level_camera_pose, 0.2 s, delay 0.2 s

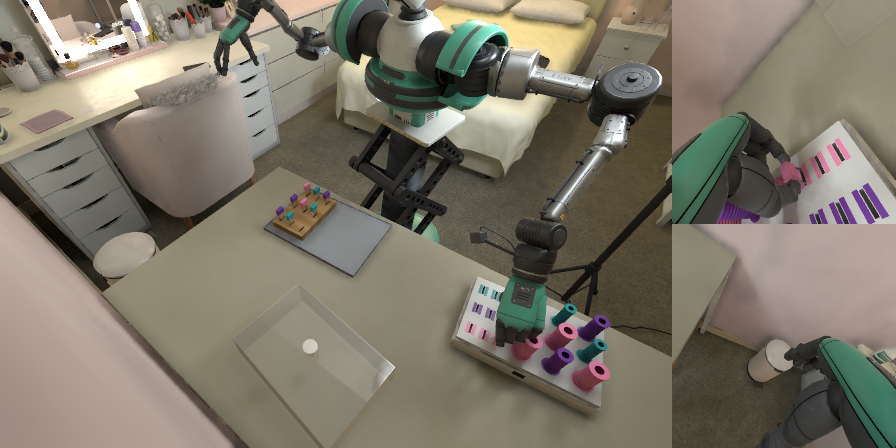R -316 413 1091, 0 100 0, -78 0 -63, 96, tips 15 -12 123, 21 106 124, 4 106 125, -13 107 122, -28 104 102. L 329 644 293, 13 98 -12, 50 4 87, 10, tips 15 -29 124, 15 -63 125, 6 -45 63, -10 -43 56, -22 -42 50. Base. Camera 719, -1 73 69, 100 2 0
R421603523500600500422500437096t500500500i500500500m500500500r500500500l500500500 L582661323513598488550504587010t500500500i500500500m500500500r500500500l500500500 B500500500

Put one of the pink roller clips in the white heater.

L582661323513598488550504587012t500501500i500499500l501501501
